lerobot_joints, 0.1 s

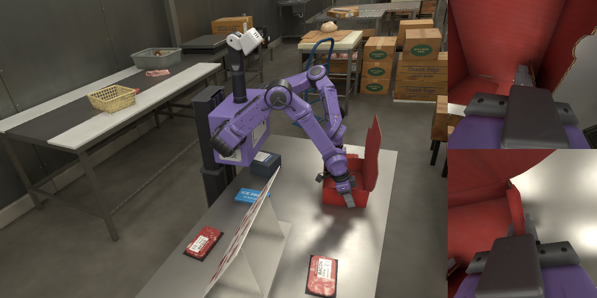R joints 138 -8 8 105 -4 -14 15, 549 -158 19, 34 3 -94, 11 -99 1, 13. L joints 112 17 57 100 -51 -73 10, 459 32 28, 1 0 -100, -99 -13 -1, 0. Torso joints 676. Base. Camera 571 -1236 883, -40 77 -49, 91 40 -12
{"right_j1.pos": 137.6, "right_j2.pos": -8.1, "right_j3.pos": 8.0, "right_j4.pos": 105.5, "right_j5.pos": -3.9, "right_j6.pos": -13.8, "right_j7.pos": 15.2, "right_grip.pos": 14, "left_j1.pos": 112.0, "left_j2.pos": 17.0, "left_j3.pos": 56.9, "left_j4.pos": 99.6, "left_j5.pos": -51.2, "left_j6.pos": -73.1, "left_j7.pos": 9.5, "left_grip.pos": 0, "t1.pos": 676.4, "forward.pos": 0.0, "left.pos": 0.0, "turn_left.pos": 0.0}

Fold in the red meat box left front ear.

{"right_j1.pos": 135.6, "right_j2.pos": -8.9, "right_j3.pos": 7.6, "right_j4.pos": 104.9, "right_j5.pos": -4.4, "right_j6.pos": -11.2, "right_j7.pos": 14.9, "right_grip.pos": 4, "left_j1.pos": 112.2, "left_j2.pos": 15.1, "left_j3.pos": 57.1, "left_j4.pos": 100.3, "left_j5.pos": -51.1, "left_j6.pos": -72.2, "left_j7.pos": 11.4, "left_grip.pos": 0, "t1.pos": 675.4, "forward.pos": 0.0, "left.pos": 0.0, "turn_left.pos": 0.0}
